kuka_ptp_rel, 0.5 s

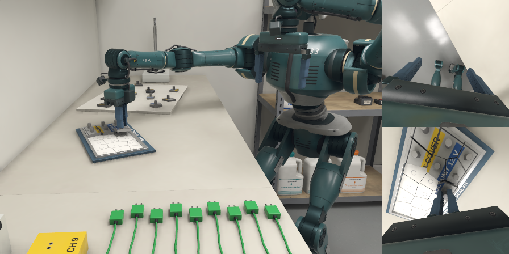R joints 90 27 -77 34 -101 98 77, 632 -339 48, -1 0 -100, -94 -33 1, 11. L joints 126 27 -105 81 -59 98 -128, 481 129 226, 0 0 -100, 0 -100 0, 110. Torso joints 245. Base. Camera 1292 534 391, -72 -62 -31, -66 75 0

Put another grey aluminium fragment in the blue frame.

R: PTP_REL {A1 -0.68, A2 0.14, A3 -0.02, A4 0.27, A5 -0.03, A6 -0.65, A7 0.65}
R: GRIP(0.0)
